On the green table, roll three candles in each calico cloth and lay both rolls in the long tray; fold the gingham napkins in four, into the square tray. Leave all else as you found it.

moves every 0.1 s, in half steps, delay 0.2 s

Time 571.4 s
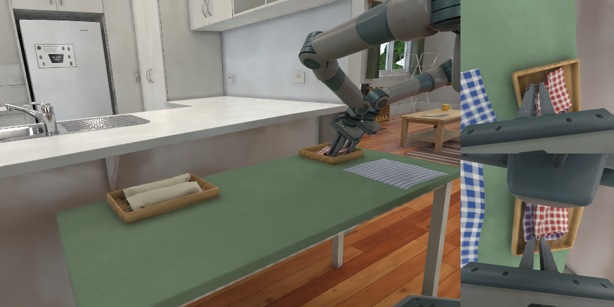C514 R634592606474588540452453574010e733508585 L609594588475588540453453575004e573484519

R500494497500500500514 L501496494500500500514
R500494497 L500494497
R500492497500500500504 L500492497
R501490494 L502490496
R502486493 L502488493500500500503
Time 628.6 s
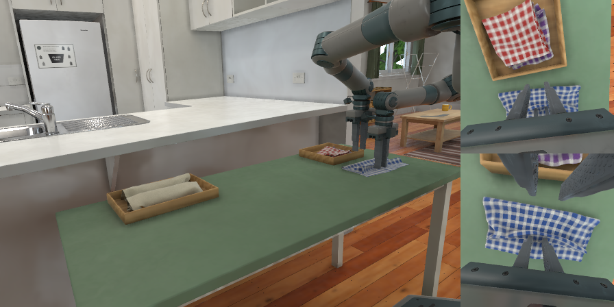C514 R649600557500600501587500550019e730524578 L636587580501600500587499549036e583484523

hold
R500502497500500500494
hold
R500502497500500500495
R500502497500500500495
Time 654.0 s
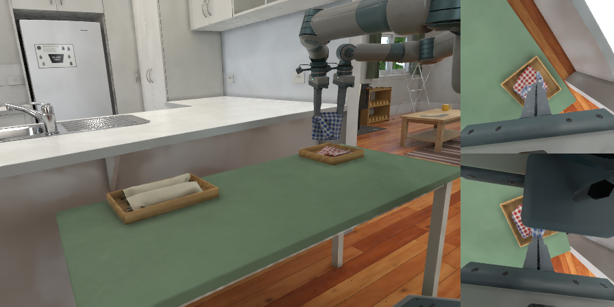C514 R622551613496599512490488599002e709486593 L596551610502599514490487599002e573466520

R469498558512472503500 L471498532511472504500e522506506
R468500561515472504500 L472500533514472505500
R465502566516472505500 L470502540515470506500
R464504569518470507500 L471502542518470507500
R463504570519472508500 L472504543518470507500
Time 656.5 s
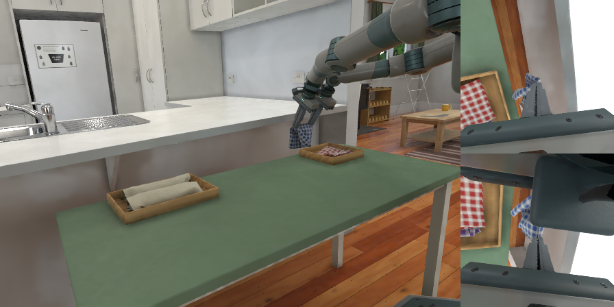C514 R601569652471587541454450573002e696496588 L578569639476587543453450573002e597488526

hold
hold
hold
hold
hold
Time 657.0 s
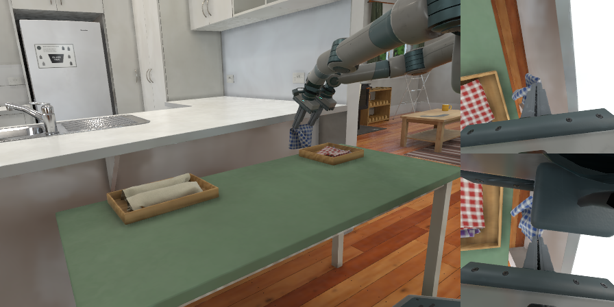C514 R601569652471586541454450573002e697496588 L577569639475586544453450572002e598489526

hold
hold
R492498493 L492496486
R483500488 L484496479
R468500481503500500500 L468498471503502500500e426472488
R458502477 L459498465
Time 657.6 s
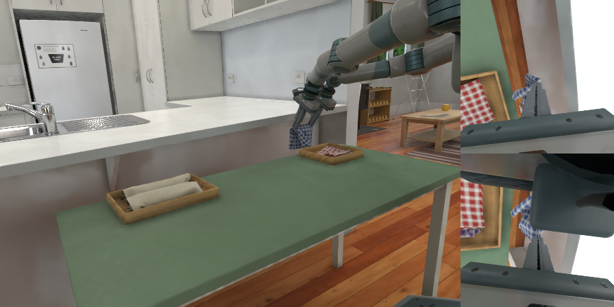C514 R600569652471586541454450573002e696497588 L577569638474586543453450572002e595488526

R452502473 L454500462
R455504473503500500500 L455502463
R460504477 L460504470
R464508479 L464506475
R467510482 L466510478501500502500
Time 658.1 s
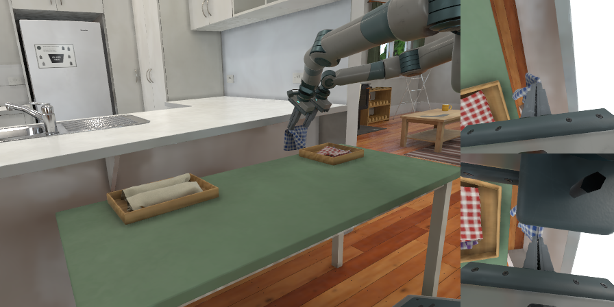C514 R591570648470586542454449573002e688498586 L569570633475586545453449572002e580482522

R471514484 L470514480
R476516485 L475516484
R484516489 L482516486
R492518493 L491516492
R499518498 L498518494
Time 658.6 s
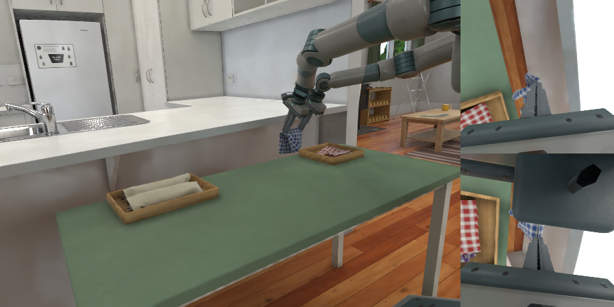C514 R586573645470586542454449572002e683499583 L563573630475586545454448572002e575482520

R506518501503500500500 L506520498
R508518501 L507520500503500500500
R512516503504500502500 L510516500
R514514502 L511510502504500502500
R516508505 L514508502
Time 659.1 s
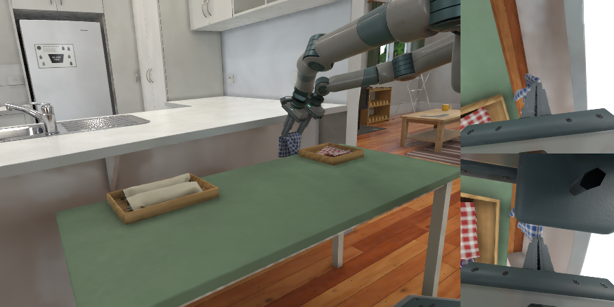C514 R585578645470585543454448572002e682502582 L563578630475585546454448572002e577487520

R518504507e506500501 L517504502
R522500509503500500500e509496506 L521502504501498502500
R524500509e514500505 L523498508
R527500510e515504504 L526498508502500503500
R528500511501502502500e518504504 L529498508
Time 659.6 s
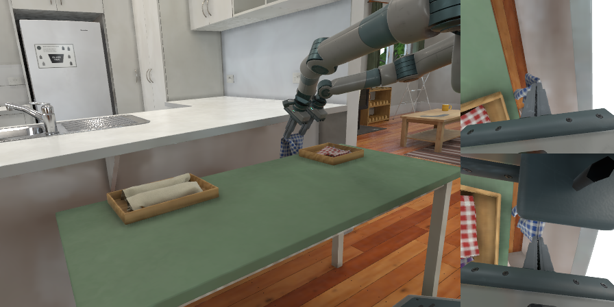C514 R588580647469584544455446571002e686502583 L566580632474585547454447571002e581489521

R528498511 L529498508
R528498511 L528498507
R528496511 L529496506
R530498510 L529496506
R533496510 L532494506
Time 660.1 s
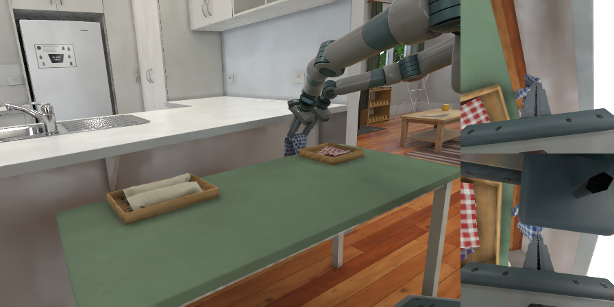C514 R594580649469584545456445571002e690502585 L571580634473584547455446571002e587491523

R536496511 L535496506
R533496510 L534496505
R530498507 L530496503
R524498505 L523494500
R517496502 L518496497
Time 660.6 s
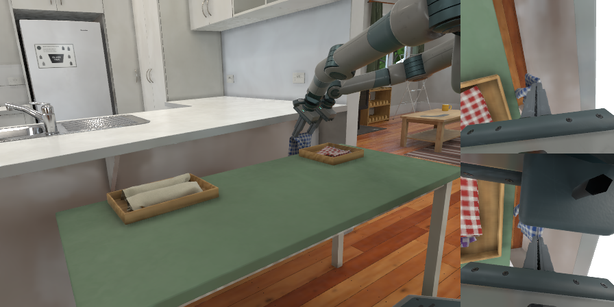C514 R601580652469584545456445571002e697502586 L578580638473584547455446571002e599495525

Le523510498
R504496499 L506494491e508504497
Le498502497
hold
hold
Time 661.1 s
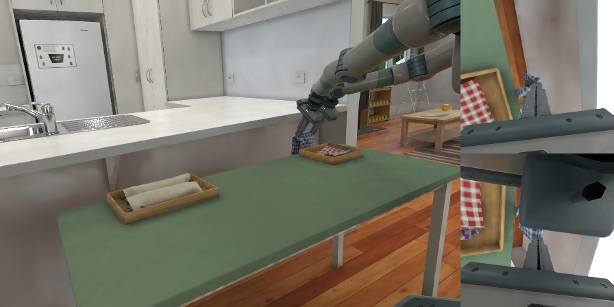C514 R604580653469584545456446571002e699503587 L581580639473584547455446571002e604497525

hold
hold
hold
hold
hold
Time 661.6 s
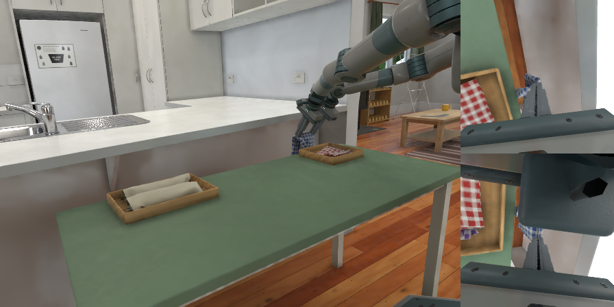C514 R604580653469584545456446571002e699502587 L581580639473584547455446571002e604497525

R495492496 L494490489
R488486494 L488484487
R477476490499498498500 L478474484499498498500
R469470486498498497500 L468468481498498497500
R464468482496498498500 L465466476496498495500
R464470479495500496500 L462466473496500495500
R468474477 L464470469495500496500e443468490
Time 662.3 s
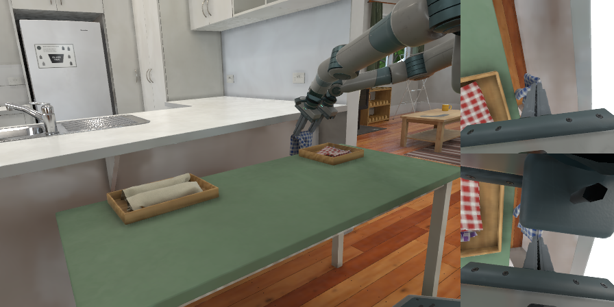C514 R600577652469584544455447571002e695500587 L577577638473584546454447571002e594492524

R470476473495500496500 L468474467495500496500e447468489
R469480468495500496500 L470480463495500496500
R470482467495500496500 L470482463495500496500
R473486468495500496500 L472486463495500496500
R477488470 L476488465495500496500
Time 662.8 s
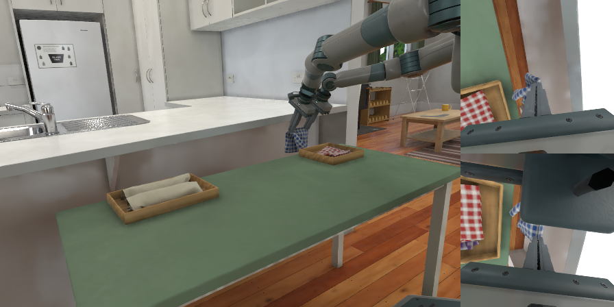C514 R593572648471587540453450573002e689498586 L570572633475586544452450572002e580484522

R486494471496500498500 L485494466495500496500
R491500472498500497500 L489498468
R498506474498500497500 L496504471496500498500
R502510476 L499510476
R504514482499500498500 L501516482
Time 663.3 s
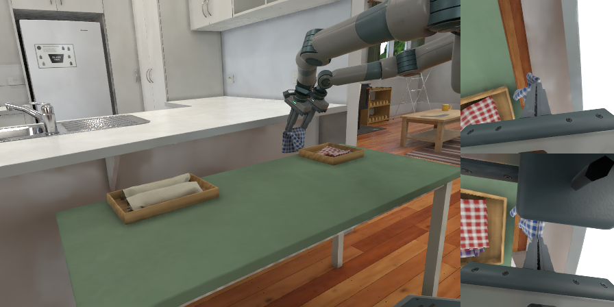C514 R589571642472588538453453575002e686497585 L567571627477588541452453574002e573481519

R504518489 L503520488
R504522495 L502522493
R503524498 L502522496
R503520498 L502518496
R504514499 L502514496
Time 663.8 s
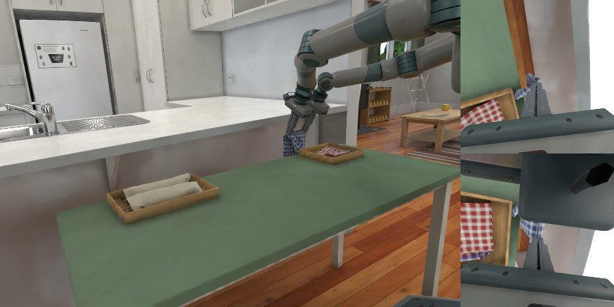C514 R589575639473589537452454575002e686500584 L567575624478589540451454574002e572484518

R507506500 L506506498
R511502502 L510502500
R518498504e507496502 L516498501
R522496506 L521496502
R526494508501500502500 L524494505503500500500
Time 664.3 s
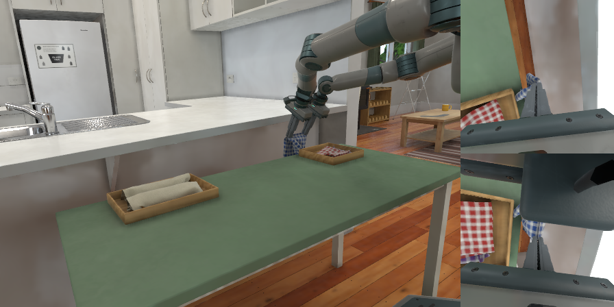C514 R590578640473589537452454575002e687501584 L568578625478589540451454575002e574486519

R529496508 L526494505
R529496508503500500500 L528494507
R528496507503500500500 L526494505501500502500
R528496507 L526494505
R528494507 L528494504502498503500e531504512
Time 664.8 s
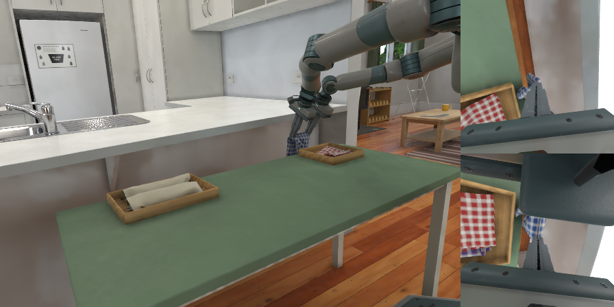C514 R596578642472588538452453575002e693500586 L573577627478589541451454574002e577486520

R529494506 L528494504e533500510
R532494506503500500500 L530494503
R531494504 L530494503501500502500
R531496504 L530494503
R525496504 L527494502
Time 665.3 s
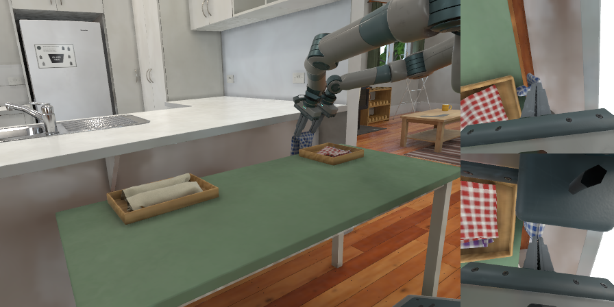C514 R601577644472588539453452574002e699500588 L579577629476588542452452573002e582485522

R522496503 L523494500503500500500
R518494501501500502500 L517494500
R513494500 L512494499
R509496498
hold
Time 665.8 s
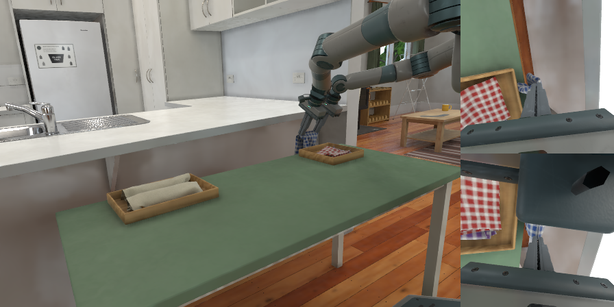C514 R606577645471587539453452574002e704500588 L584576630476587543452451573002e584485523

hold
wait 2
R505496496 L502496493
R509496496502502499500 L508496491
R514494492 L514496489501500502500
R520494487503502500500 L519496486
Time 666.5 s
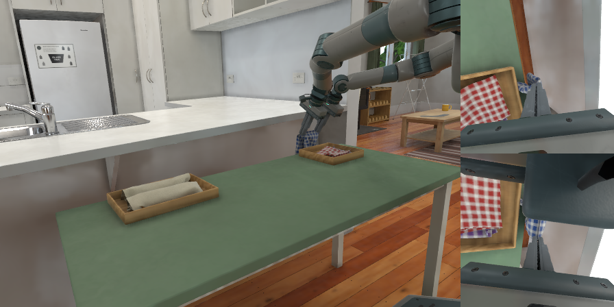C514 R607576645471587539453451574002e706500589 L585576630476587543452451573002e584485523

R522494483 L520494483
R523494480 L520494480501500502500
R520496480 L519496478
R519498478 L518498477
R516500475 L515502474
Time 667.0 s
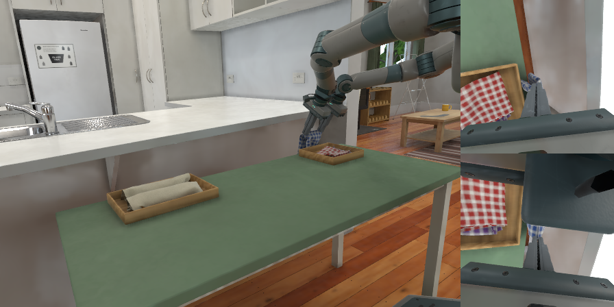C514 R612576642471587541454450573002e711500589 L589576628476587543452450573002e583482523

R517502472 L516504471
R517506472e516500501 L517506470e494494499
R517508470 L516506468
R516506471 L516506468
R516506471 L514506469
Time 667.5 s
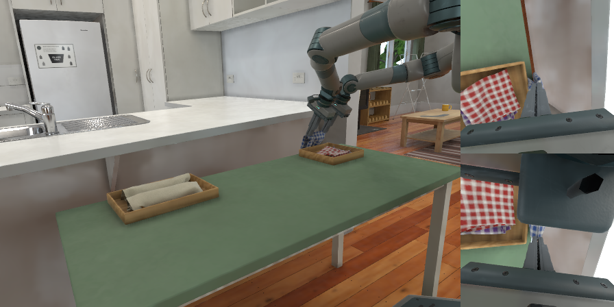C514 R615577638471587541454450573002e716501589 L592577623475586544453450572002e580480522

R514506472 L513506470
R514508472 L514506472
R515508474 L514508472
R515508474 L514508472
R512506473 L511508472
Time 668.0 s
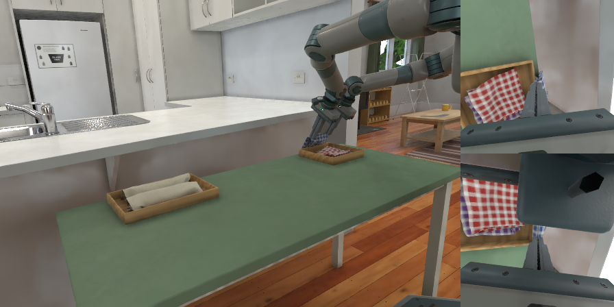C514 R618579632471587541454450574002e720502589 L595579618475587544453450572002e578478522

R511506474 L511508472
R510508473 L508508471e487516492
R511508472 L510508473e486522491
R512508473 L511508472
R512508473 L511506472
